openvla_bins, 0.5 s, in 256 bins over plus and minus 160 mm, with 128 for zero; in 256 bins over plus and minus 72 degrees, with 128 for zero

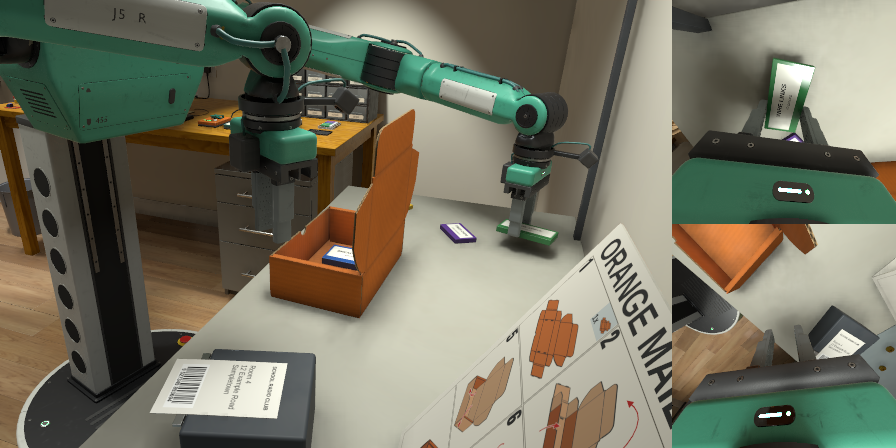R -75 2 605, -4 91 40, 62 34 -71, 30. L 347 2 959, -3 92 38, -61 29 -74, 49. Base. Camera 1213, 3 -92 -39

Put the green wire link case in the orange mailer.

128 127 128 128 128 128 70 40 80 154 128 123 127 107 128 128 128
